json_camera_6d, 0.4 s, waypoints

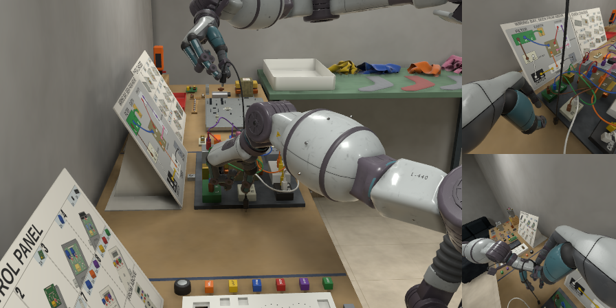R -26 -194 1268, 48 84 -25, -74 23 -63, 0, tips 22 45 153, 24 73 156, 9 55 82. L 11 74 1265, 15 74 66, 94 10 -32, 11, tips 22 -36 153, 24 -80 155, 9 -54 93. Base. Camera 582, 0 -94 -34
{"right": {"position": [-0.026, -0.194, 1.268], "rotation": [0.471, -0.491, -0.733, -0.739, 0.234, -0.632], "gripper": 0.000, "thumb": [0.022, 0.045, 0.153], "index": [0.024, 0.073, 0.156], "middle": [0.009, 0.055, 0.082]}, "left": {"position": [0.011, 0.074, 1.265], "rotation": [0.301, -0.666, 0.683, 0.943, 0.098, -0.319], "gripper": 0.011, "thumb": [0.022, -0.036, 0.153], "index": [0.024, -0.080, 0.155], "middle": [0.009, -0.054, 0.093]}, "base": [0.000, 0.000, 0.000]}

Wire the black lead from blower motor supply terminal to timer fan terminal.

{"right": {"position": [-0.027, -0.194, 1.268], "rotation": [0.471, -0.491, -0.733, -0.739, 0.234, -0.632], "gripper": 0.000, "thumb": [0.023, 0.049, 0.152], "index": [0.025, 0.067, 0.153], "middle": [0.009, 0.055, 0.083]}, "left": {"position": [0.032, 0.096, 1.294], "rotation": [0.200, -0.709, 0.676, 0.972, 0.054, -0.230], "gripper": 0.011, "thumb": [0.022, -0.035, 0.153], "index": [0.023, -0.080, 0.155], "middle": [0.009, -0.054, 0.092]}, "base": [0.000, 0.000, 0.000]}
